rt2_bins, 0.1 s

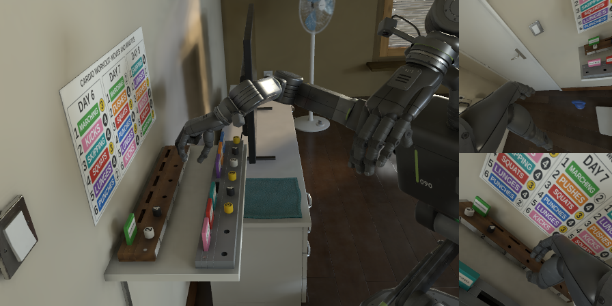R 596 -435 967, 24 -15 -96, 83 -48 28, 27, tips 15 26 125, 24 68 125, 6 67 125, -10 40 66, -21 39 60. L 509 112 1179, 0 0 -100, -100 0 0, 96, tips 15 12 123, 21 -106 124, 4 -106 125, -13 -107 122, -28 -104 102. Base. Camera 1011 503 1501, -44 -77 -46, -85 52 -7

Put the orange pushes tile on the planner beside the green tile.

0 111 118 128 127 126 125 184 128 128 128 128 128 128 128 128 128 128 128 128 128 128 128 128 128 128 128 128 128 0 128 128 128 128 128 128 128 128 128 128 128 128 128 128 128 128 128 128
